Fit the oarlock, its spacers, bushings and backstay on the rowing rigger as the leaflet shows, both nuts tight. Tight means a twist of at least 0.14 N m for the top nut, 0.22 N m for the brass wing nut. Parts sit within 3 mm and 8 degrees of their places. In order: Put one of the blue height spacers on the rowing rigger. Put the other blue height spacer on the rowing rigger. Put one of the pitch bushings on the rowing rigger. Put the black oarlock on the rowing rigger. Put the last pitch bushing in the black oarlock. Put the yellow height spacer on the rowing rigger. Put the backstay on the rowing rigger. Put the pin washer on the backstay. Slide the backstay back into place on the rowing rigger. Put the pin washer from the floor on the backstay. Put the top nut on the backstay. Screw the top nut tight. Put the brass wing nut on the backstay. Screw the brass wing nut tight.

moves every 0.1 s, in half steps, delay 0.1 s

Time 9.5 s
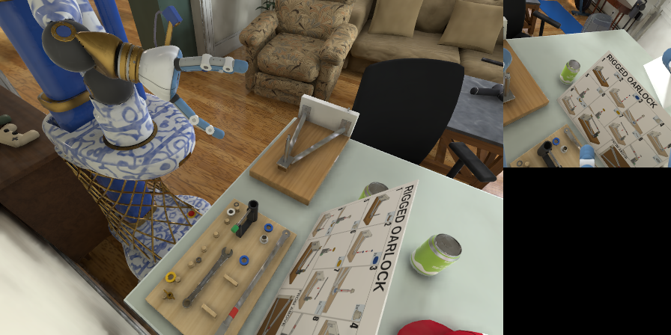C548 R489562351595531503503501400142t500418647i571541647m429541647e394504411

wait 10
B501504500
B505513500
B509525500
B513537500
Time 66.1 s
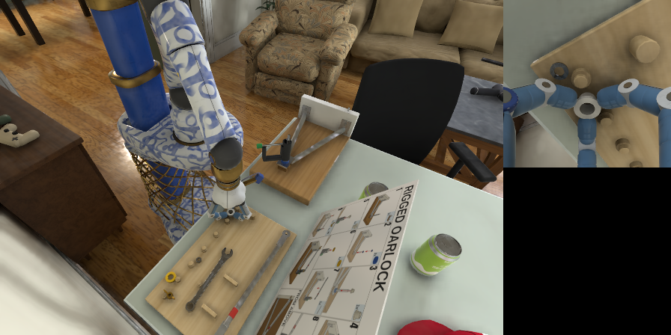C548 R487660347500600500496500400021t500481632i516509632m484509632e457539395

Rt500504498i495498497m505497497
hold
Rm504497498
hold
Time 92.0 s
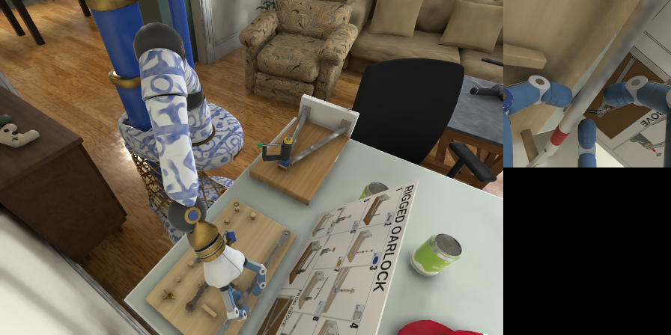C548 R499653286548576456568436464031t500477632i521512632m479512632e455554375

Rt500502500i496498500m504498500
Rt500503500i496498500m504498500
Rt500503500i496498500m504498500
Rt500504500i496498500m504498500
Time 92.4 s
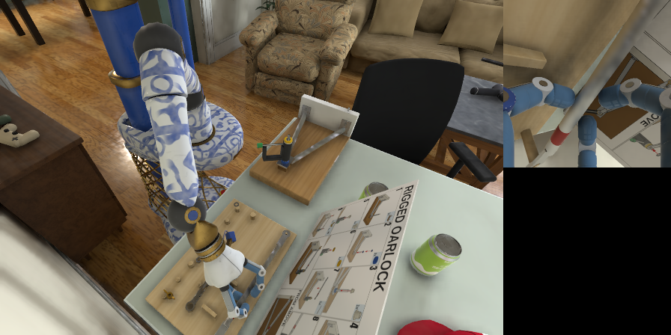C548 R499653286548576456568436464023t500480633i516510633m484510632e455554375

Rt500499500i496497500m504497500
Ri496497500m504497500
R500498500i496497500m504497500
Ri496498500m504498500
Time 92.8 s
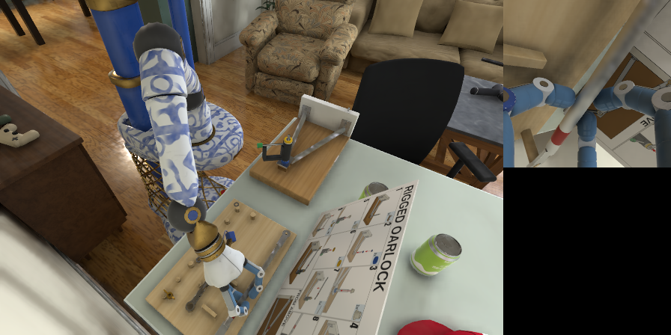C548 R499653286548576456568436464017t500479633i513507633m488507633e455554375

Ri495498500m504498500
Ri495498500m504498500
Ri495497500m504497500
Ri495497500m505497500
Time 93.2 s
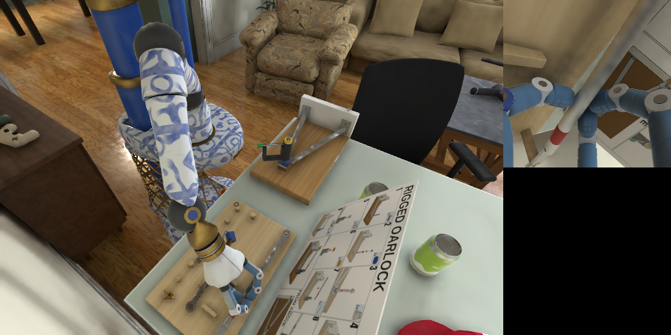C548 R499653286548576456568436464011t500478633i508505633m492505633e455554375

Rt500502499i499499499m501499499
Rt500509496i492495492m508495492
Rt500515492i485490484m515491485
Rt500518488i480488478m520488479
Rt500516489i481488480m519489481
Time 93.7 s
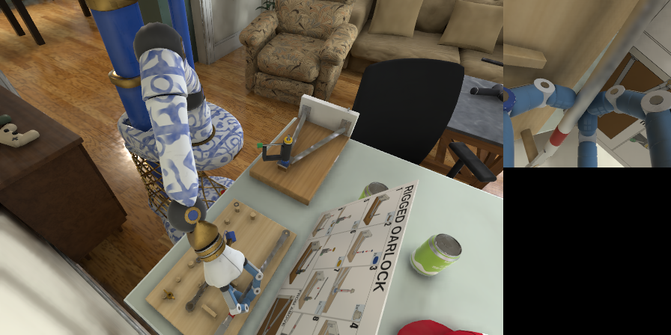C548 R499653286548576456568436464006t500481632i506504632m494504632e455554375

Rt500517490i480488481m519488482
Rt500516490
hold
hold
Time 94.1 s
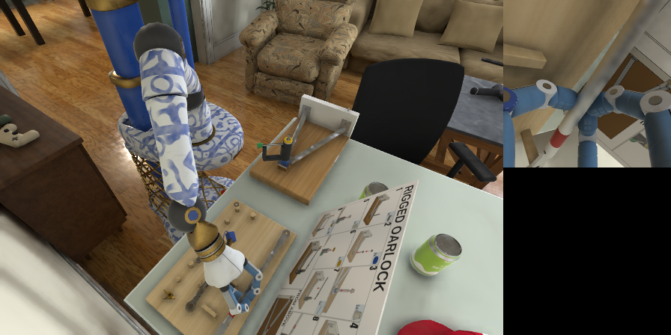C548 R499653286548576456568436464005t500482632i505504632m494504631e455554375

hold
R500486500
R500468502500502500500
R502442510500504502500
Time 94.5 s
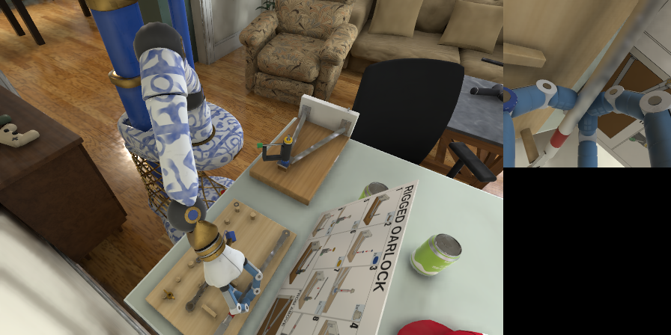C548 R499652286548576456568436464005t500482632i505504632m494504632e456554375

R508422517499504506500
R516412533498506509500
R524410552498508509500
R532418569498510509500
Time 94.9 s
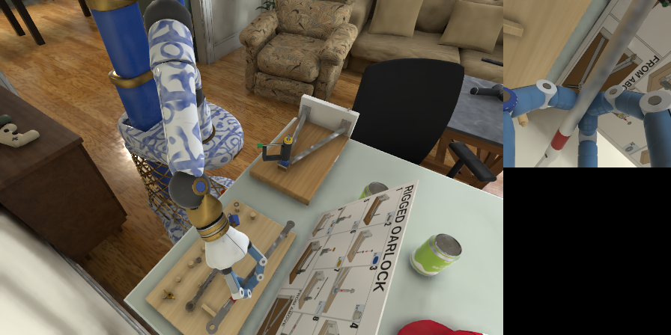C548 R501637290544577454569438463005t500482632i505504632m495504632e460545387

R536430578500510508500
R538440584500508508500
R541448589501508506500
R544456593502508502500
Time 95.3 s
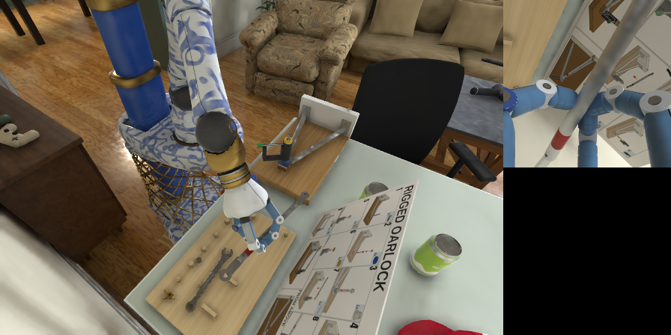C548 R508621307536578450570441459005t500482632i505504632m495504632e464535407

R542462595504506499500
R543466597507506496500
R543472597509504494500
R545478596510502490500
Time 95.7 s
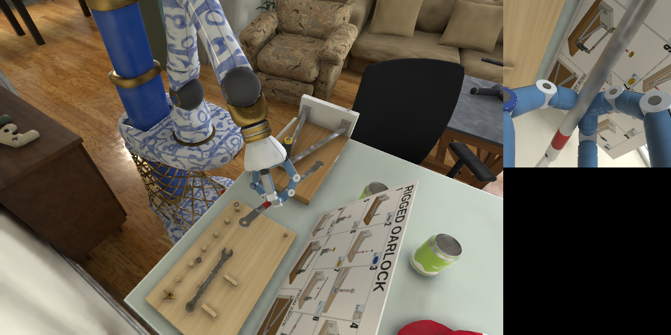C548 R519612330535579450566441453005t500482632i505504632m495504632e456530426

R545480598513502487500
R544484601512502489500
R544488603510504490500
R546492602508504492500
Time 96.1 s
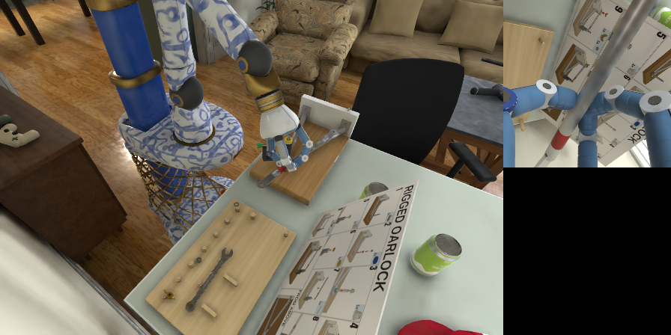C548 R529608352541580455560440447005t500482632i505503632m495504632e447529432

R544496601505504495500
R544500601502506498500
R546504602498508500500
R546508602495508503500
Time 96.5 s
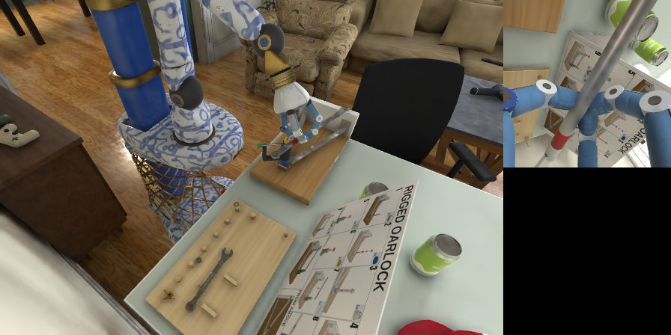C548 R539607374541579455555439444005t500482632i505503632m495504632e445529436

R546514600493508506500
R545520596491510506500
R541528591491508506500
R530532569493506504500
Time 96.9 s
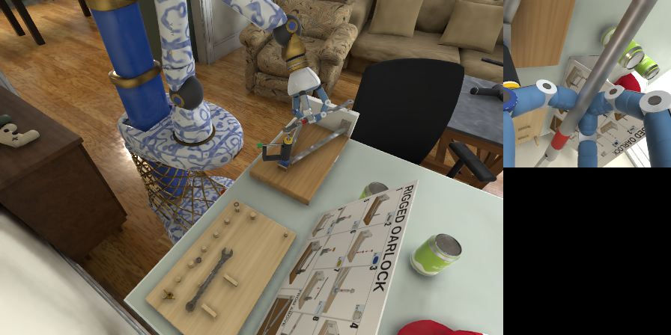C548 R549611396534577447554437444005t500482632i505504632m495504632e455530435

R518532543
R508520519500500500500
R501506506
hold
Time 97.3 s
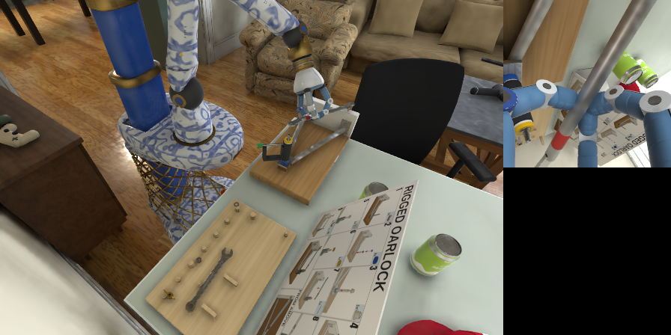C548 R552616404532576444554436445005t500482632i505503632m495504632e461530434

hold
R499510494501498494500
R496520493501498487500
R495522495503498487500
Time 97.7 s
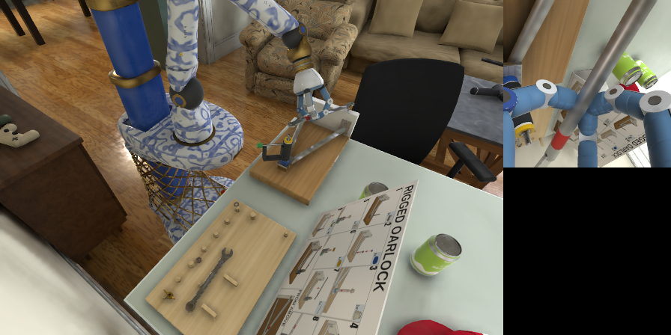C548 R552617404534576444553436445005t500482632i505503632m495504632e460530434

R496520499502498491500
R498512500
R500504500
hold
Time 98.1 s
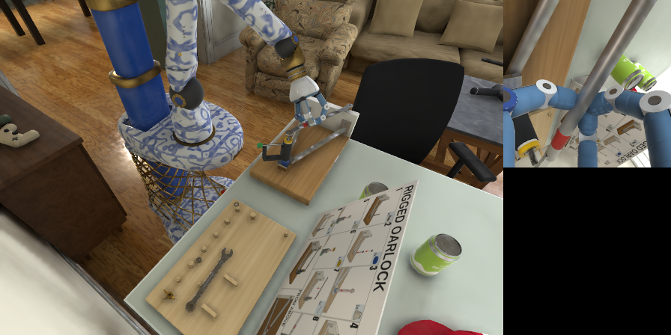C548 R552622403540574445550433445005t500482632i505503632m495504632e460530434

hold
R500502500
R500508500502500500500
R500512500
R500512500
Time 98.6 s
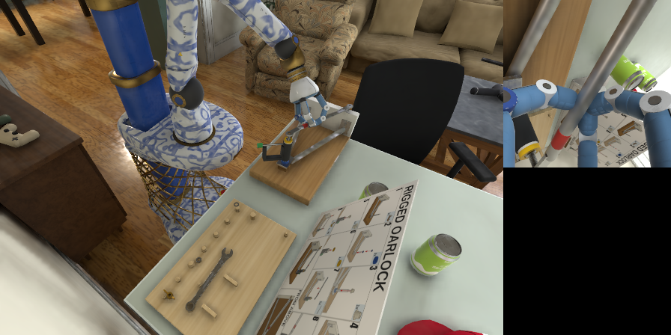C548 R552622403540574446549433445005t500482632i505503632m495504632e460530434

R500512500
R500512500
R500512500
R500510500
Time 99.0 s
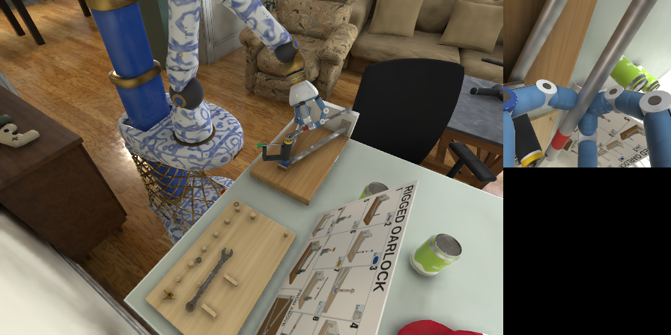C548 R552625403540574446549433444005t500482632i505503632m495504632e462530433

hold
hold
Rt500513492i484491486m515490486
Rt500504498i494497496m506496496
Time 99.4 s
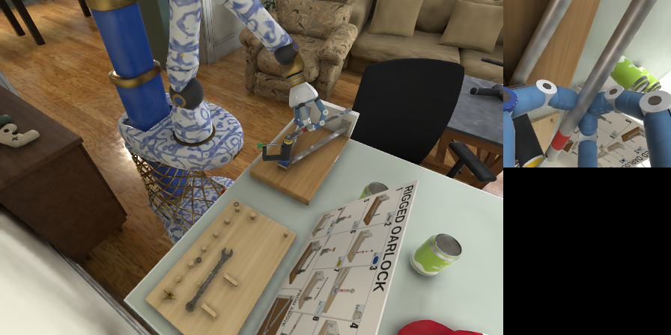C548 R552627403540574446550433445005t500482632i505504632m495504632e463531433

Rt500499500i500500501m500500501
R500502498t500499500i501500500m499500500
Rt500498500i501500499m498500499
Rt500498500i501500499m498500499
